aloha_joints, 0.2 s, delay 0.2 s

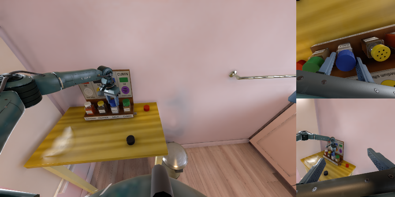R joints 29 39 48 142 -73 91 -7, 300 -256 1368, 67 74 -7, 72 -63 28, 110. L joints 93 37 -105 66 -83 79 -169, 580 280 1024, 0 0 -100, 29 96 1, 51. Torso joints 503. Base. Camera 115 8 1444, 78 8 -62, 10 -100 0
[1.620, 0.643, -1.829, 1.149, -1.444, 1.379, -2.947, 0.46, 0.510, 0.682, 0.839, 2.484, -1.279, 1.588, -0.121, 1.00, 0.503, 0.000, 0.000, 0.000]

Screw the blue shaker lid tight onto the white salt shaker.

[1.623, 0.642, -1.840, 1.144, -1.432, 1.370, -2.256, 0.53, 0.505, 0.676, 0.843, 2.486, -1.279, 1.591, -0.125, 1.00, 0.505, 0.000, 0.000, 0.000]
